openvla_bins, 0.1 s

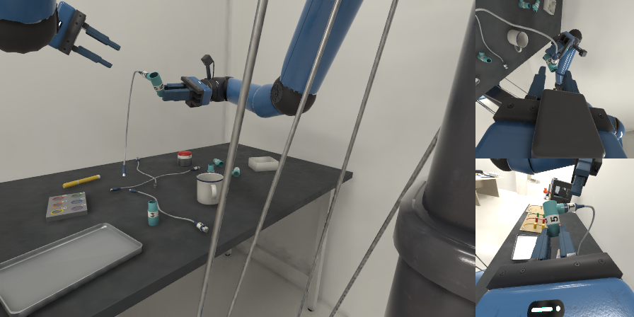R -197 -177 704, -74 22 -63, -62 -58 53, 20. L -307 -250 631, 74 35 57, 45 -89 -4, 36. Base. Camera 361, 5 -96 -27

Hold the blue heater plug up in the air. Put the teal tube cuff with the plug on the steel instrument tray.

127 140 126 132 129 123 1 128 128 128 128 128 128 97 128 128 128
